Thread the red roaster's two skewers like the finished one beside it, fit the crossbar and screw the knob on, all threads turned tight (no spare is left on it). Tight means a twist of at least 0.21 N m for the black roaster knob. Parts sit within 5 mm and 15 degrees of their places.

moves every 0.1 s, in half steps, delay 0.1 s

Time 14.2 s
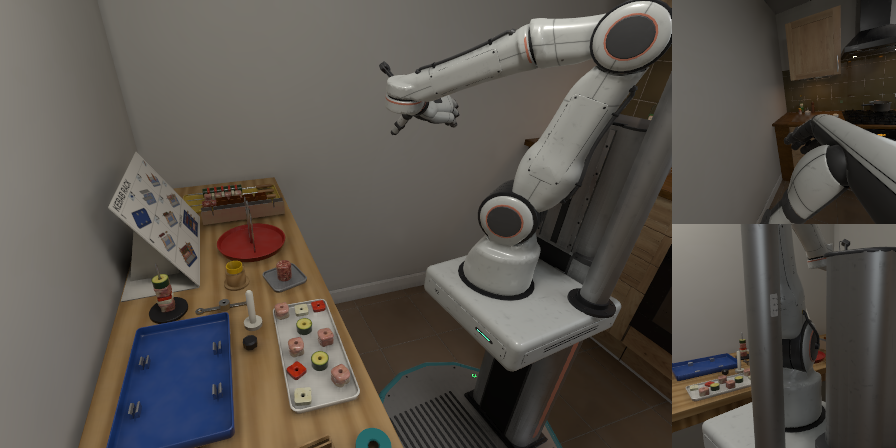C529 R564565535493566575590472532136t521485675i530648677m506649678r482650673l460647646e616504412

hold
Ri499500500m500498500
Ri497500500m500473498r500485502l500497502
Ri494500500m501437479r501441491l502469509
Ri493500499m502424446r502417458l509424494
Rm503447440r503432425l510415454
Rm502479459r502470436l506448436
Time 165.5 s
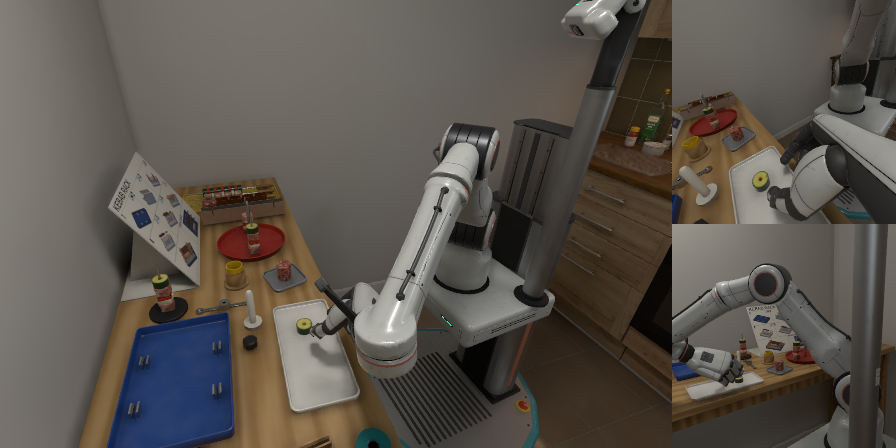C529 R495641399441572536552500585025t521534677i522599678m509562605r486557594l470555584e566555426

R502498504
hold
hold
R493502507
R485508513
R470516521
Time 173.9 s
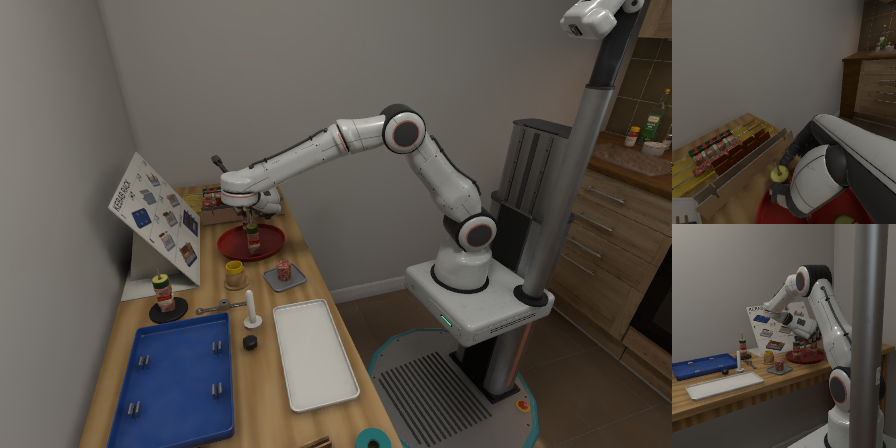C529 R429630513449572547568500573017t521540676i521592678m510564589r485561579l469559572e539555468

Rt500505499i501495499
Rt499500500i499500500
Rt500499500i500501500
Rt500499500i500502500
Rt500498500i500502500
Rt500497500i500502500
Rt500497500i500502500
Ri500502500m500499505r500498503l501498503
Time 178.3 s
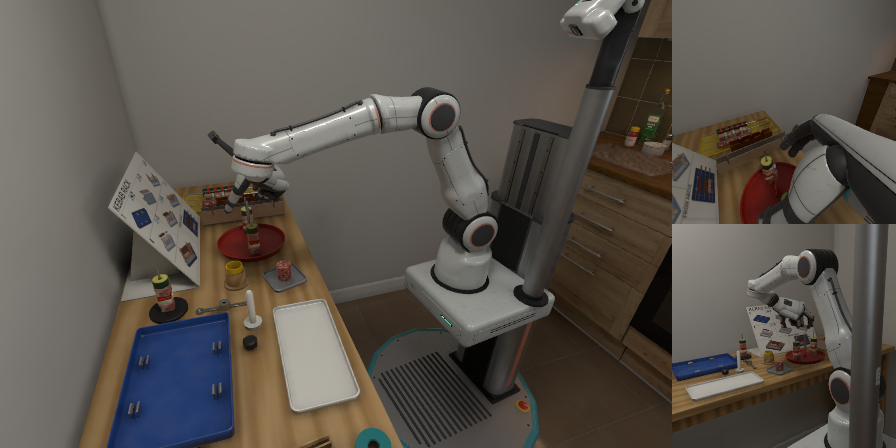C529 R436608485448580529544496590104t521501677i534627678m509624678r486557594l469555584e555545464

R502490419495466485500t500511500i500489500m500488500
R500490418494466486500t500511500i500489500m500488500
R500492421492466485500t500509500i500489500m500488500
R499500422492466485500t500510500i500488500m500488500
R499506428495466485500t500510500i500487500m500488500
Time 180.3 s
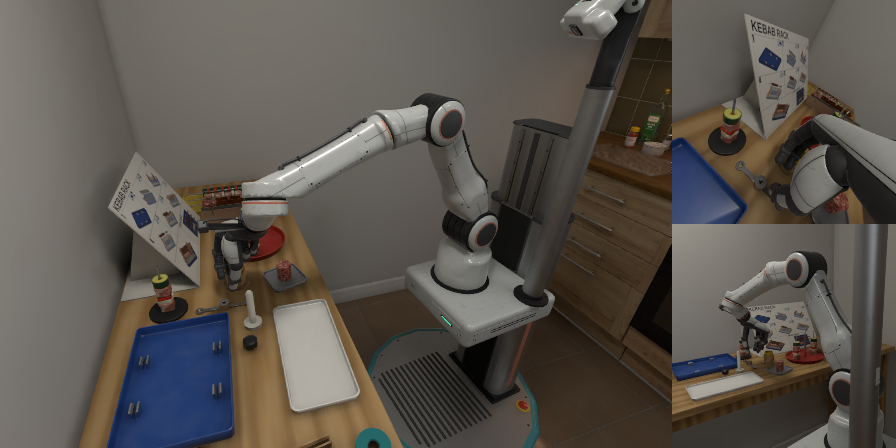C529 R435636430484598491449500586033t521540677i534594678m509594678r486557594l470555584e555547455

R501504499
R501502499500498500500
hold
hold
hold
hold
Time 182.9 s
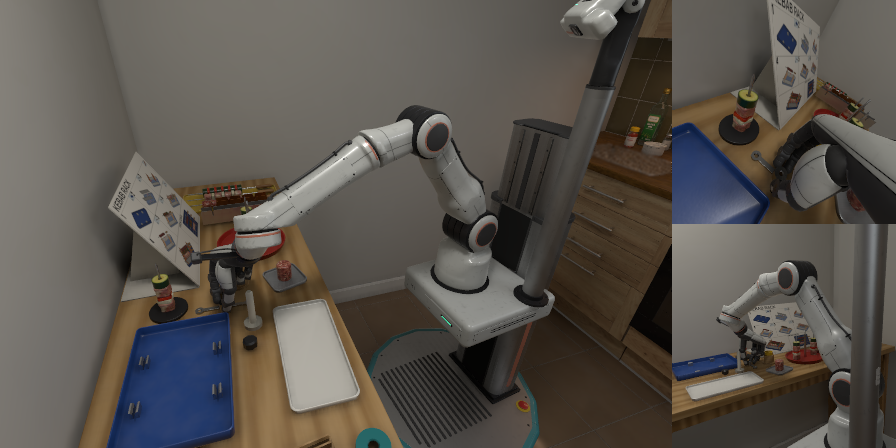C529 R431650426485598491449500586019t521544677i534585678m509585678r486557594l470555584e548552451

Rt500507498i499497499m500499499
Rt501515496i499493498m499498498r500500496l500501497
Rt501522494i498490497m499495497l501500496
Rt501514496i499494498m500495498r500500496l501501496
Rt501513497i499493498m500494498r500500496l501501496
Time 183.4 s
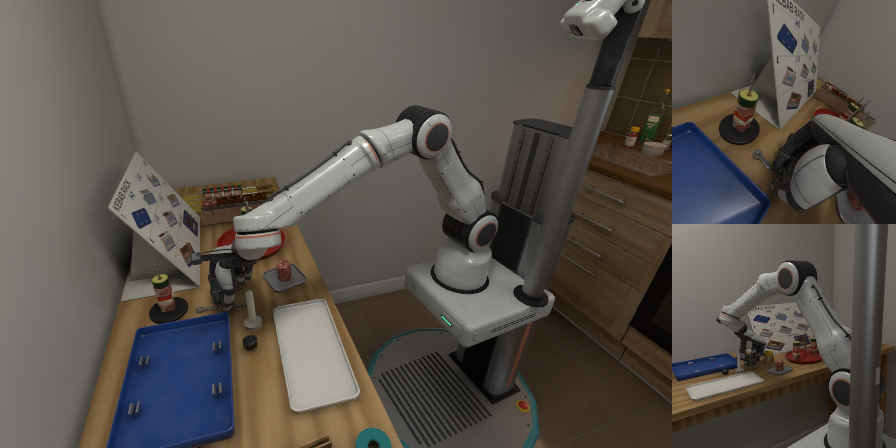C529 R431651426485598491449500586015t521548676i534584678m509585677r486557590l470556580e548552450

Rt501514496r500500496
Rt501512497m500495498r500501496l500501497
Rr500501496l500501497
hold
R501496501i498494498r499501496l500501497
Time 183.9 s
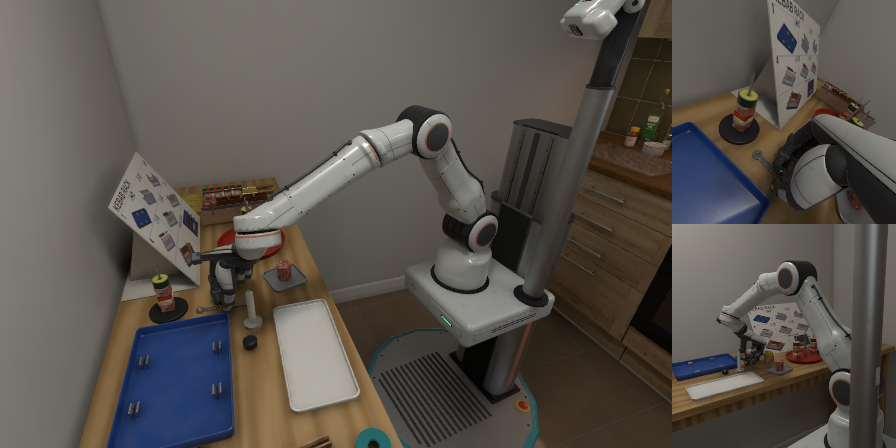C529 R431651426485598491449500586015t521547676i534583678m509585677r486558584l470558576e548552450

R501482501
R500464503
R500438508500494500500t501514496i499493498m499494498r500502498l500501499
R500420514500486500500l500501499
R498412523500476500500t501516495i499492497m500493497
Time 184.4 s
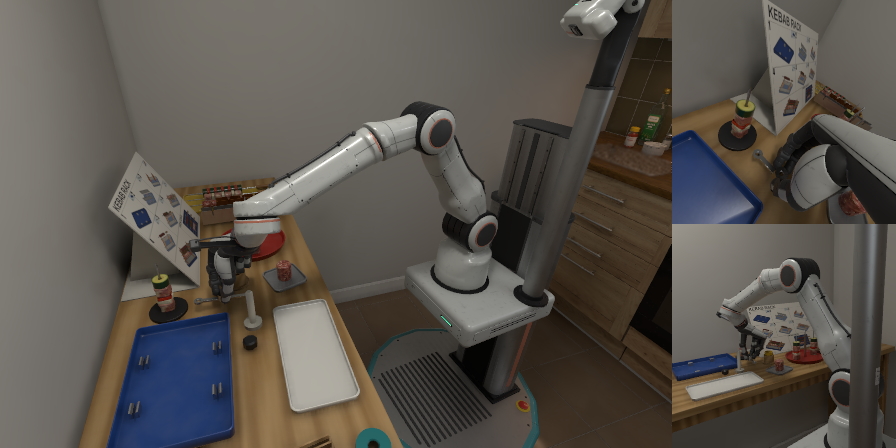C529 R431639427485598490445500583015t521548676i534584678m508585678r486560580l469560573e552549453

R498416531500468500500t501518495i498491497m500492497r500501499
R497420535499464499500
R497418535500464500500m500492496
R497418535499464501500
R498420534499464501500
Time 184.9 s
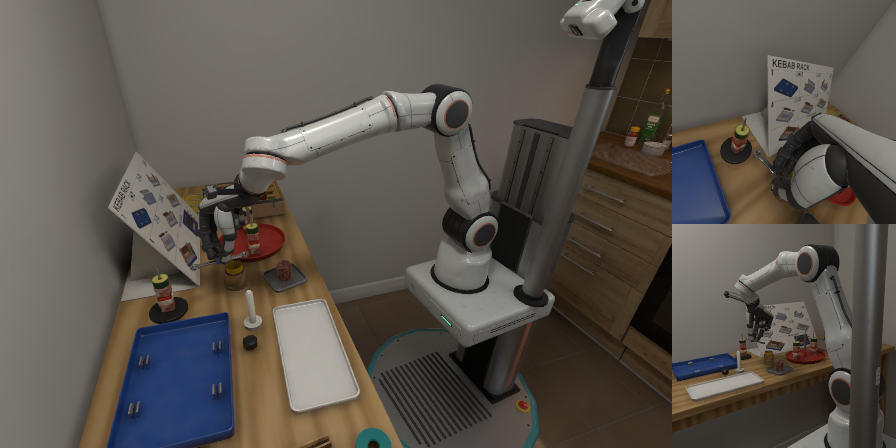C529 R430617436490599486421500561014t521549677i534583678m509585678r486561580l469560572e562542463

R497422538499464501500
R497430541500464500500
R494442547499464501500
R495452553499464501500
R495464561499462501500
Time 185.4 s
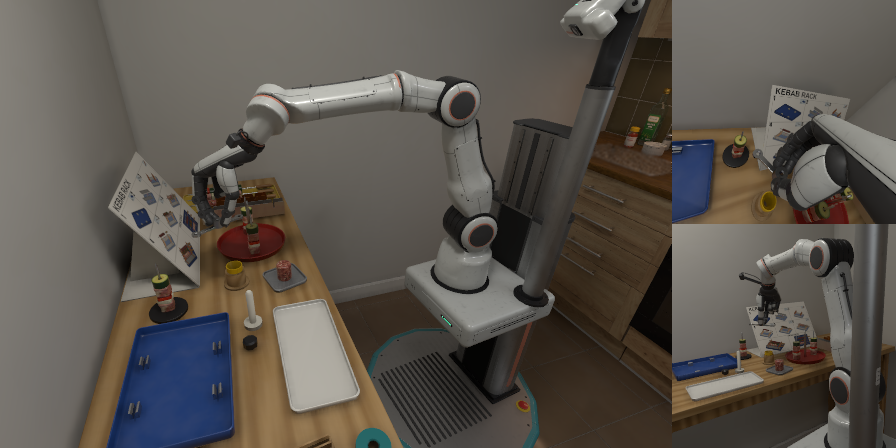C529 R429601446494599484406500533015t521549677i534583678m509585678r486561580l469560572e567539469

R497478565499464501500
R495492572499464501500
R494502577500464500500
R493510584500464500500
R493514584499464501500
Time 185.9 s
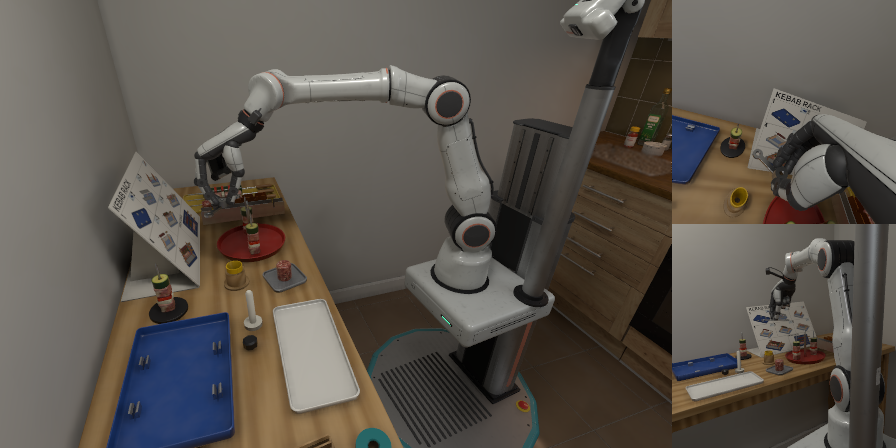C529 R427598467501599483400500495015t521549677i534583678m509585678r486561580l469560572e563541477

R494516585499464501500
R493518587500462500500
R493516584500462500500
R493518584500464500500
R496516581500466500500
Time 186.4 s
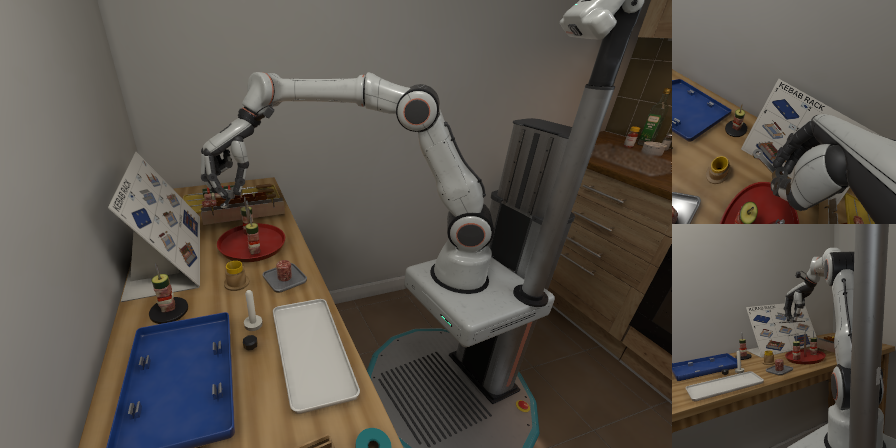C529 R425603490506599484408499460015t521549677i534583678m509585678r486561580l469560572e548549489

R495516575500468500500
R496510554500476500500
R500506533499484499500
R502500513
R502500504
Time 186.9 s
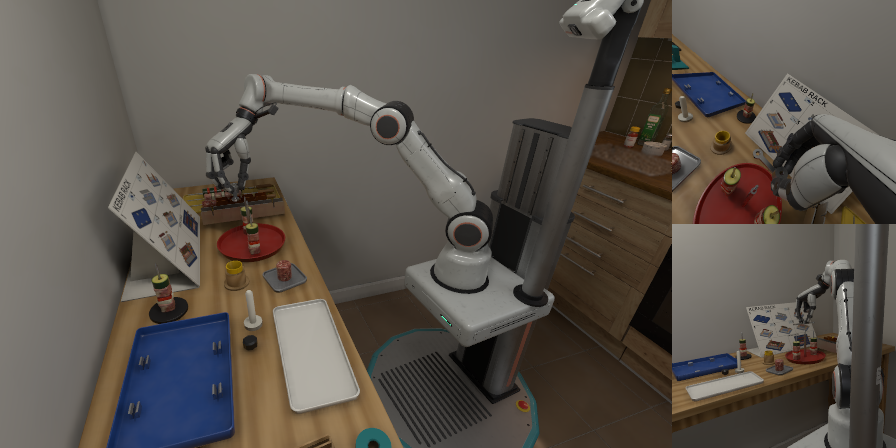C529 R424606504509598485418499443015t521549677i534583678m509585678r486561580l469560572e537559498

hold
hold
R504496498
R504496498501500501500
Rt501516494i498490496
hold
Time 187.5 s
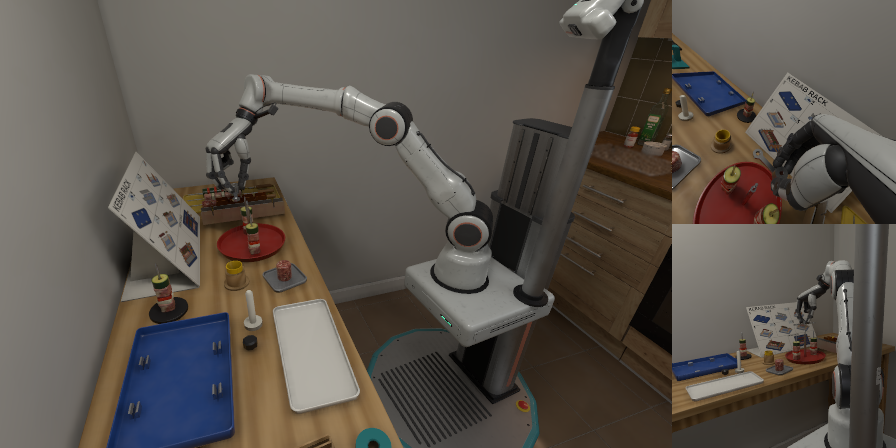C529 R424606504509599486418499443015t521549677i534584678m509585678r486561580l469560572e538559498

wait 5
R504496498
hold
hold
hold
R508498497
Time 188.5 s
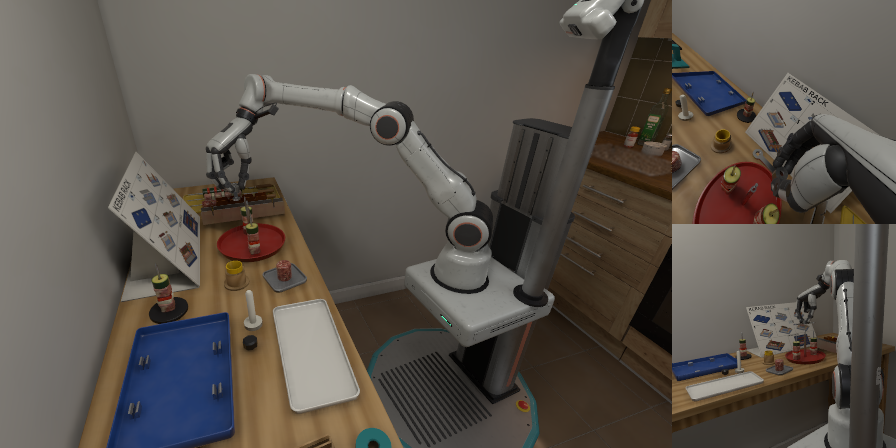C529 R424606504509599486418499443014t521548676i534583677m509585677r486561580l469560572e538559498

R515502495500498503500
R527504492500496506500
R536506490500494506500
R539510487500494506500
R532514489500496506500
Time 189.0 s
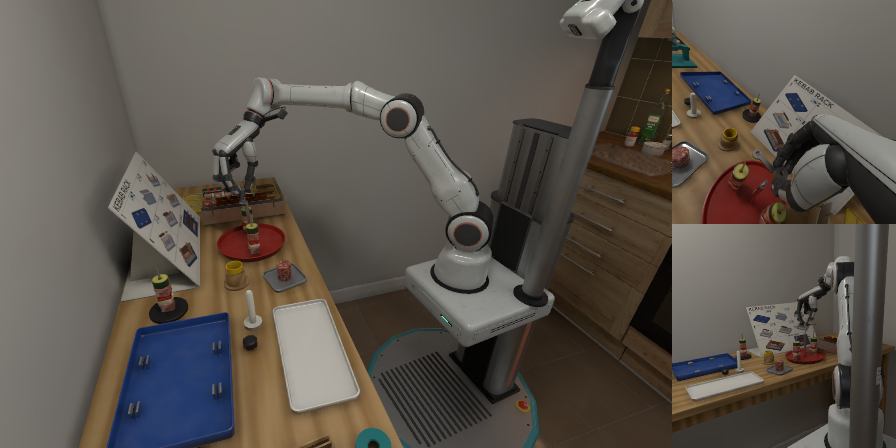C529 R431609501505599486420496440014t521548676i534583677m509585677r486561580l469560572e546552495

R521516492
R511520497499498501500
R504522498
R503520500
R503520500
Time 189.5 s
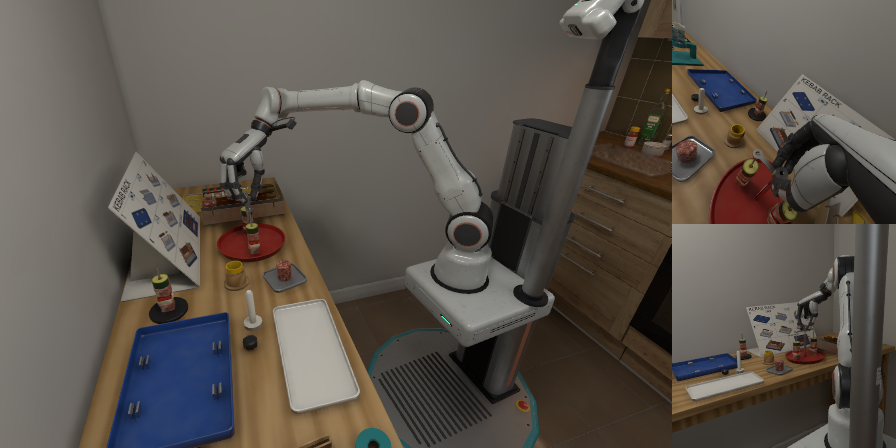C529 R433614501504599486421494439014t521548676i534583677m509585677r486561580l469560572e549550494

R503520500t502517496
R504516498
R504512498
hold
R503500500
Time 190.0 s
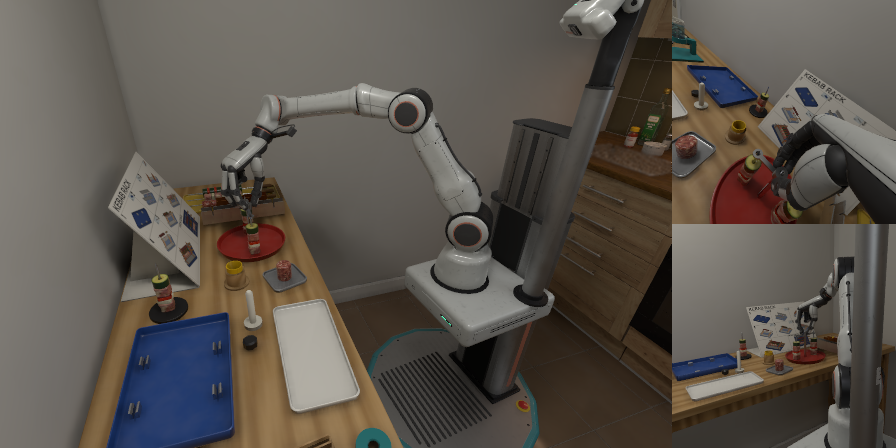C529 R433619501504599486421494439014t521549677i534583678m509586677r486561580l469560572e549550494

hold
hold
R504500498t501508498i499495499m500495499
Rt500499500i500499500m500499500
Ri500501500m500501500
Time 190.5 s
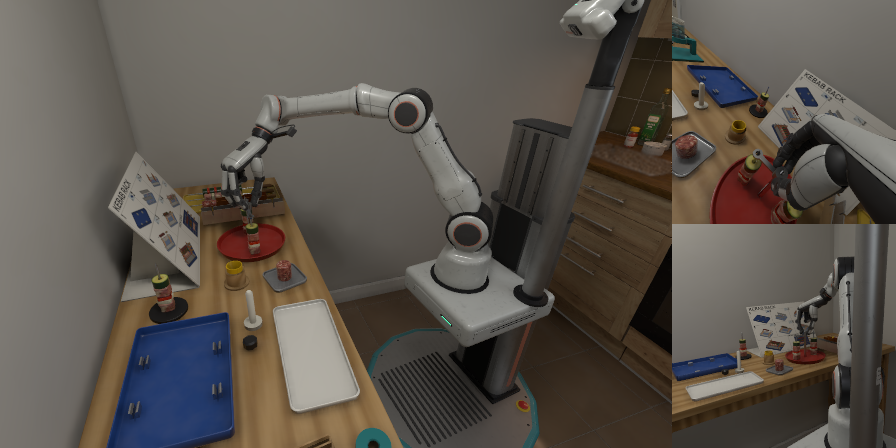C529 R433619501504599486421494439016t521548677i534584678m509586678r486561580l469560572e549550494

Rt500498500i500501499m500501499
Rt500498500i500502500m500502500
Rt500497500i500502500m500503500
Rt500494500i499507500m500507500r500500504l501497503
Rm500507500r500498505l500498504
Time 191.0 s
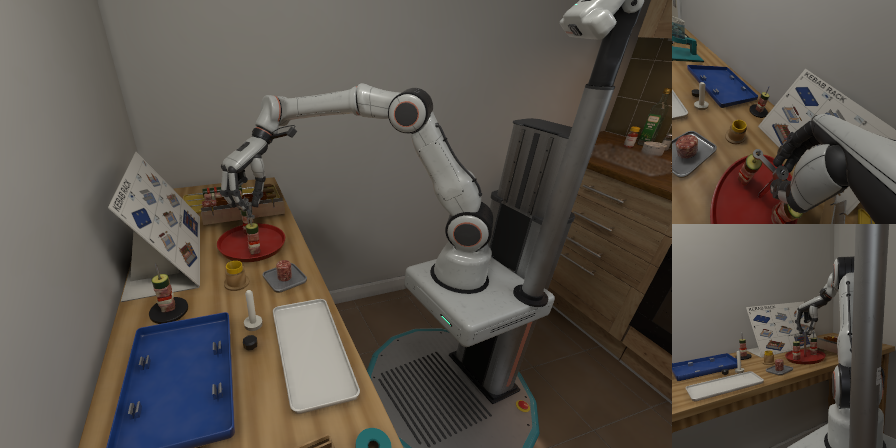C529 R434619501504599486421494439025t521544677i534588678m509591678r486561580l469559573e549550494

Rm500503500r500497510l501497508
Rm500499500l500499505
Rr500500505l501500503
R501498499r500500503l501500502
Rm500499500r500500503l501500502
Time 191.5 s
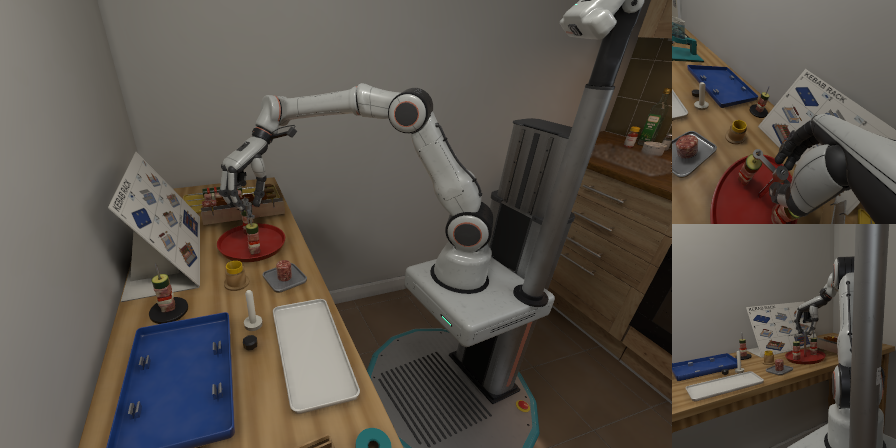C529 R434619501504599486421494439031t521540677i533593678m509593678r486558591l469556581e549550494

R501496499l500500502
R501496499t501500500r500499502l500500502
R500498497
R501486499l501499502
R501466499
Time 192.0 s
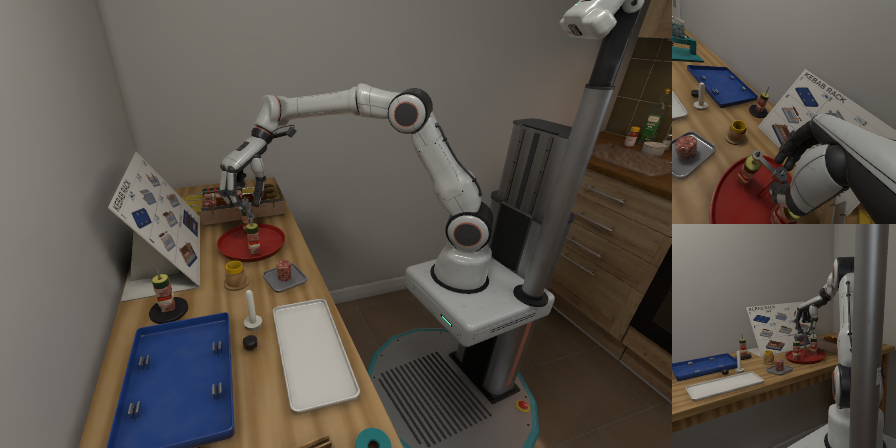C529 R433619500504599486421494439031t521540677i533593678m509593678r486557594l469556584e549550494

R503448500t500496500i500504500m500504500
R503436500
R503448500
R501474499
hold
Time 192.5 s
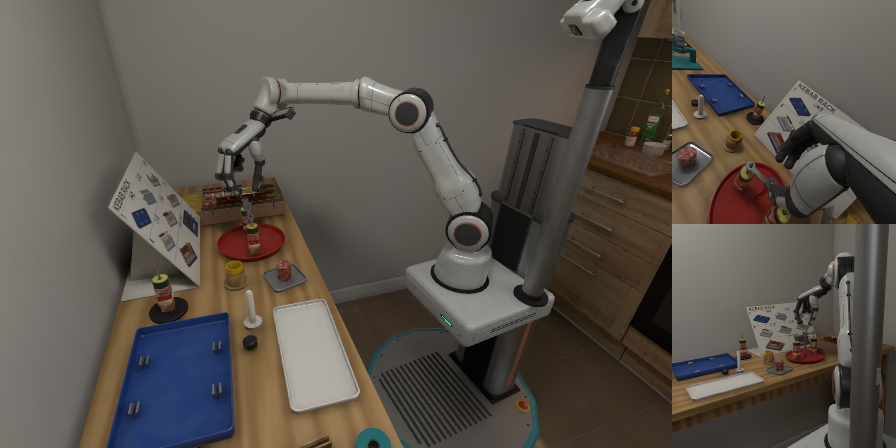C529 R433606500504599486421494439039t521537677i533597678m509596678r486557594l470555585e549550494

hold
R503498500
R503494500
R503486500e501486499
R503472500e501470499
R503458500e501458499
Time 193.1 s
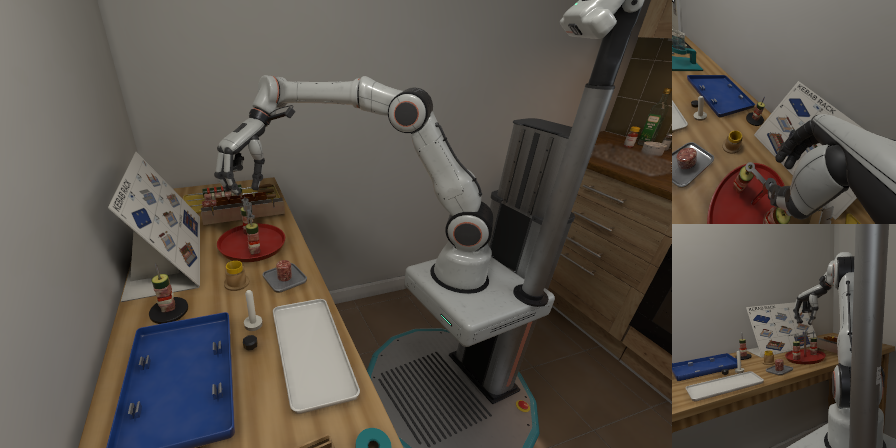C529 R433604500504599486421494439039t521536677i533597678m509596678r486557594l470555585e549547494

R503450500e501456499
R503442500e501456499
R503448500e501458499
R501456499e501458499
R501458499e501458499
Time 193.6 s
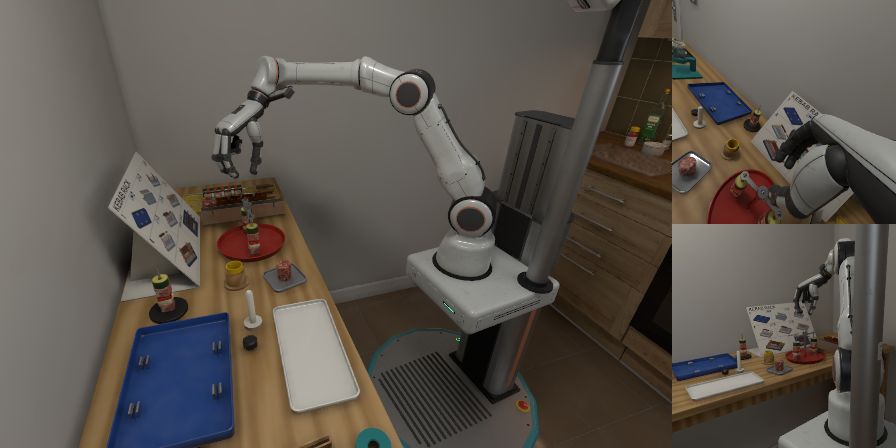C529 R433590500504599486421494439039t521536677i533597678m509596678r486557594l470555585e549535494

R503456497e501458499
R504454498e501458499
R503456500e501458499
R503456500e501458499
R503458500e501458499
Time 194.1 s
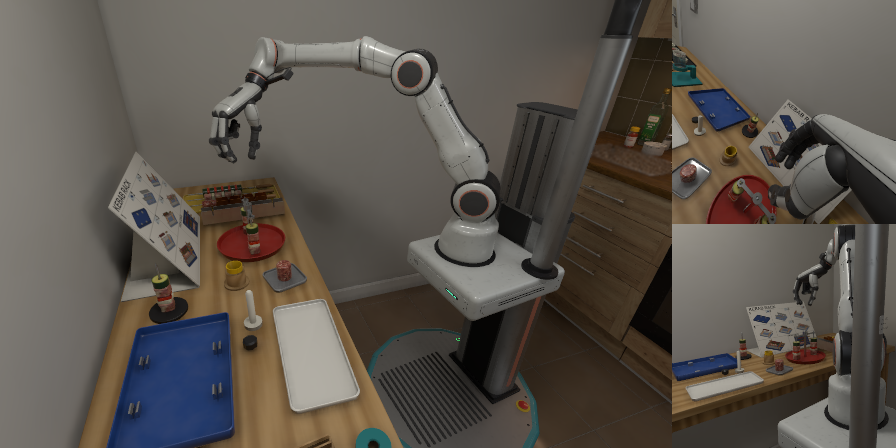C529 R433580500504599486421494439039t521536677i533597678m509596678r486557594l470555585e549526494

R503462500e501458499
R501470499e501458499
R501482499e501474499
hold
R503498500
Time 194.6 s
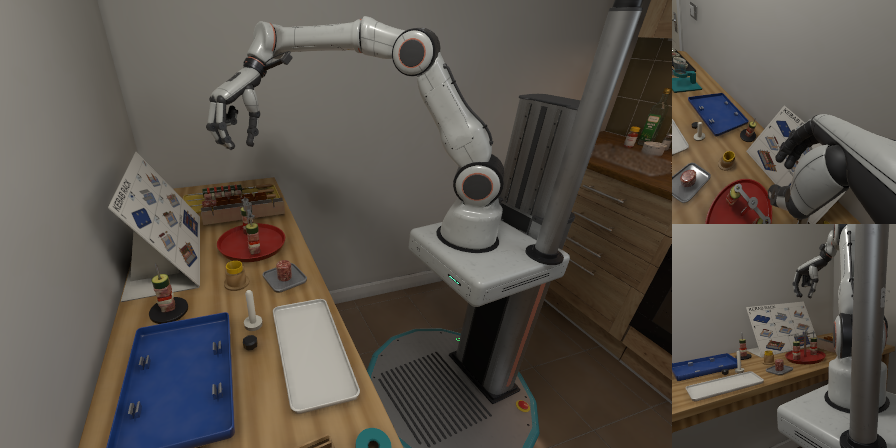C529 R433572500504599486421494439039t521536677i533597678m509596678r486557594l470555585e549515494

hold
hold
hold
B502496500
B506487500
B511475500
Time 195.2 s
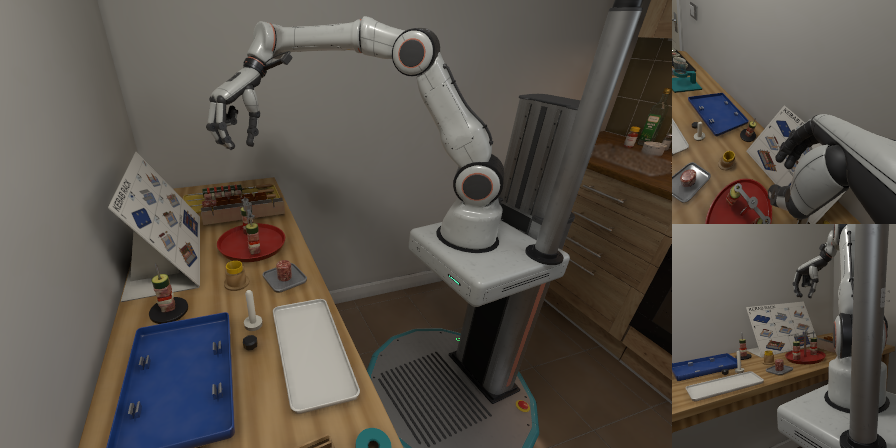C529 R433571500504599486421494439039t521536677i533597678m509596678r486557594l470555585e548515495

B516463500
R500500503500500500500 B520453500
B523448501
B524445501
B524445500
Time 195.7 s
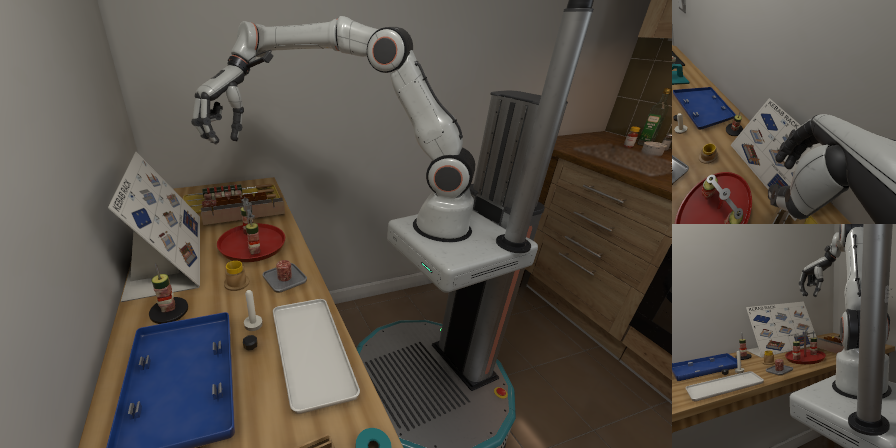C529 R413572518503599486421494439039t521536677i533597678m509596678r486557594l470555585e527515514

B523448500
B520455500
B516464500
B511475500
B506487500
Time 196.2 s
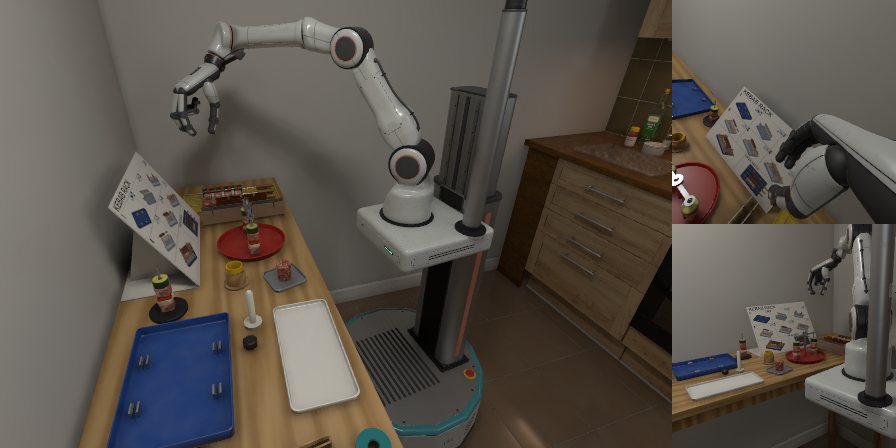C529 R393572536504599486421494439039t521536677i533597678m509596678r486557594l470555585e508515531

hold
hold
hold
hold
hold
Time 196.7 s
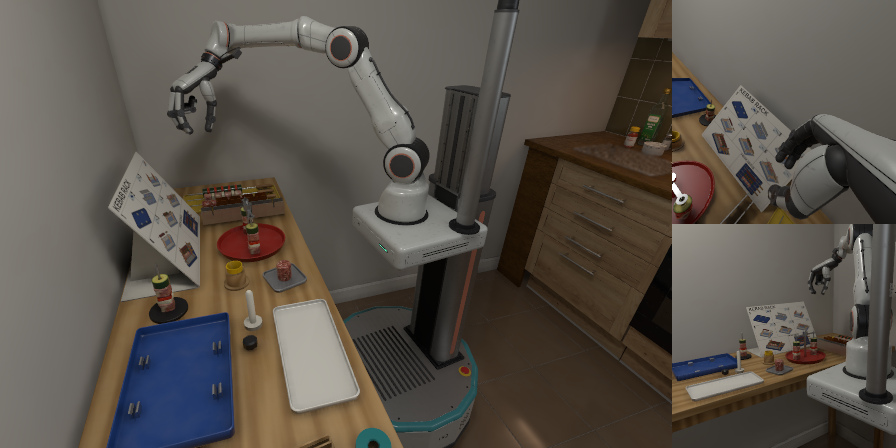C529 R392571537504599486421494439039t521536677i533597678m509596678r486557594l470555585e507515531

hold
hold
R508498486500496500500
R516500468500490500500
R525502441500482500500
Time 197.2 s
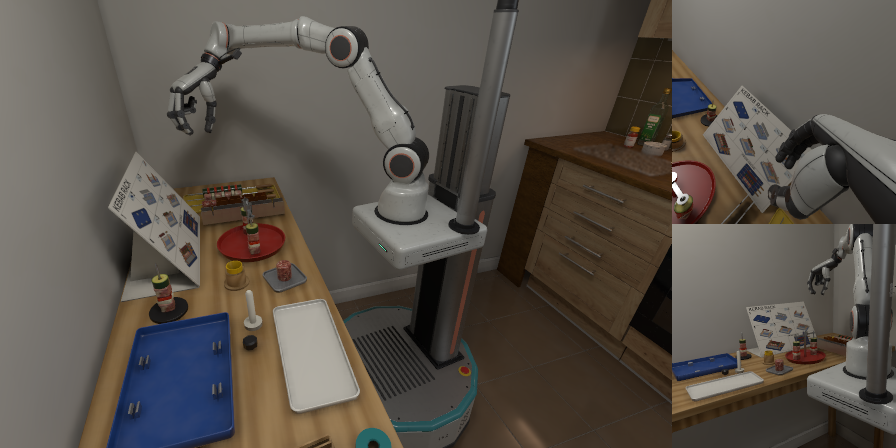C529 R393572534504599486423494436039t521536677i533597678m509596678r486557594l470555585e508514530

R533504421500476500500
R538504407501472499500
R541502404501470499500
R542504402500468500500
R542504402500468500500
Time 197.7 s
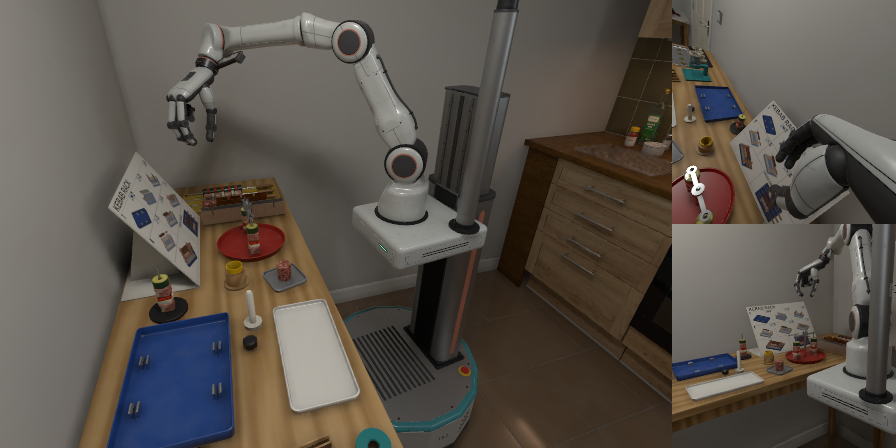C529 R401573513507599489440495420039t521536677i533597678m509596678r486557594l470555585e512511524

R541504404500470497500
R541504401500470497500
R539504402499470499500
R541506404499470499500
R539510405499470499500
